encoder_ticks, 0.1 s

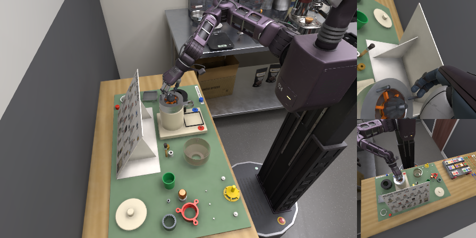R joints 111 59 -122 117 57 -48 39, 515 -211 1051, 14 -23 -96, 87 50 0, 42, tips 13 12 105, 20 67 106, 6 67 105, -8 34 55, -18 33 50. Torso joints 741. Base. Camera 595 539 1665, -10 -68 -73, -99 17 -2
3310,2717,657,3376,2691,1501,2486,42,13,12,105,20,67,106,6,67,105,-8,34,55,-18,33,50,741,0,0,2048

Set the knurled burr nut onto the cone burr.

3312,2709,663,3379,2693,1490,2502,41,13,12,105,20,65,106,6,65,105,-8,34,54,-17,33,50,742,0,0,2048
